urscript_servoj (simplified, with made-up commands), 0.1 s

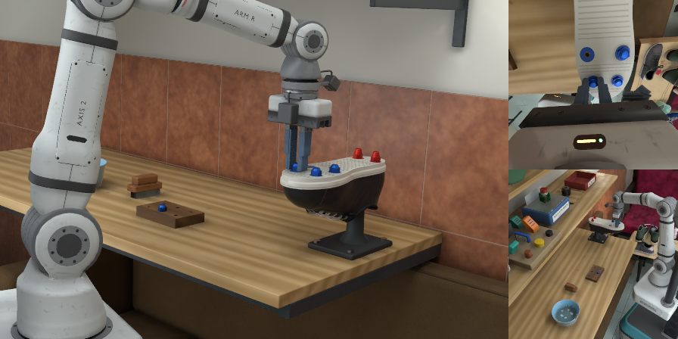R joints 7 4 104 0 73 154, 485 -49 189, 0 0 -100, 32 -95 0, 16. Torso joints 321. Base. Camera -330 -1206 478, 52 83 -21, 85 -52 4
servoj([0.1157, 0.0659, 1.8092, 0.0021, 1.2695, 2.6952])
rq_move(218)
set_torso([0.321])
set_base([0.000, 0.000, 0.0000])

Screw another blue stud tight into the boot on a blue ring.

servoj([0.1178, 0.0645, 1.8114, 0.0028, 1.2684, 2.8762])
rq_move(255)
set_base([0.000, 0.000, -0.0007])
